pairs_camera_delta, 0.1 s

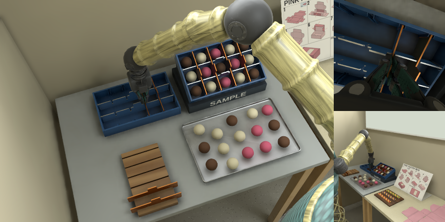R -95 -55 1462, 5 54 84, 95 -29 13, 2. Base. Camera 2100, -6 -54 -84

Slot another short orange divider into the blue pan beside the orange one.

position x=+0 y=+1 z=+2 grip=+16 | base forward=+0 left=+0 turn_left=+0.0
